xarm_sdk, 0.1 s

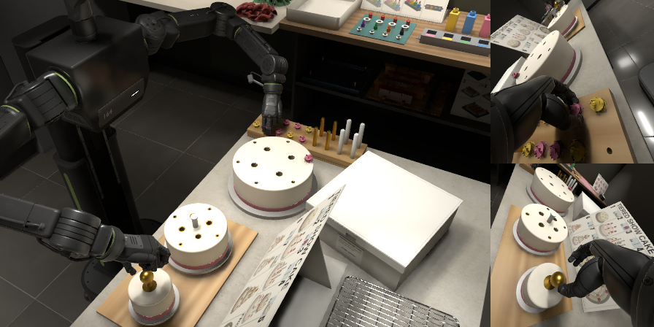R 501 -382 1058, 0 0 -100, 61 79 -1, 44, tips 13 11 104, 20 67 105, 5 68 105, -8 34 56, -18 32 50. L 446 295 941, 1 0 -100, -37 93 0, 19, tips 13 -22 104, 20 -54 105, 6 -54 105, -8 -34 53, -18 -33 48. Base. Camera 949 -733 1811, -37 64 -67, 88 48 -2
right.set_servo_cartesian([500.6, -382.2, 1058.1, -179.7, 0.0, 142.5])
right.set_gripper_position(459)
right.move_thumb(12.7, 11.4, 104.4)
right.move_index(19.6, 67.5, 105.1)
right.move_middle(5.2, 67.6, 104.8)
right.move_ring(-8.3, 33.8, 55.6)
right.move_little(-17.9, 32.4, 49.8)
left.set_servo_cartesian([445.8, 294.5, 941.0, -179.9, 0.3, -158.0])
left.set_gripper_position(202)
left.move_thumb(12.9, -22.3, 104.1)
left.move_index(19.8, -53.9, 105.0)
left.move_middle(5.6, -54.1, 105.1)
left.move_ring(-8.2, -33.9, 53.4)
left.move_little(-17.8, -33.0, 48.4)
base.move(0.0, 0.0, 0.0)

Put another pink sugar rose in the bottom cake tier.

right.set_servo_cartesian([500.7, -382.1, 1058.1, -179.7, 0.0, 142.5])
right.move_thumb(12.9, 11.5, 104.4)
right.move_middle(5.2, 67.8, 104.8)
right.move_ring(-8.4, 33.9, 55.7)
right.move_little(-17.7, 32.3, 49.7)
left.set_servo_cartesian([446.2, 295.1, 946.4, -179.8, 0.3, -158.0])
left.set_gripper_position(43)
left.move_thumb(14.7, -39.9, 98.5)
left.move_index(18.9, -46.7, 103.3)
left.move_middle(5.3, -45.0, 102.1)
left.move_ring(-8.2, -33.9, 51.4)
left.move_little(-16.8, -33.0, 46.4)
base.move(0.1, 0.1, 0.0)
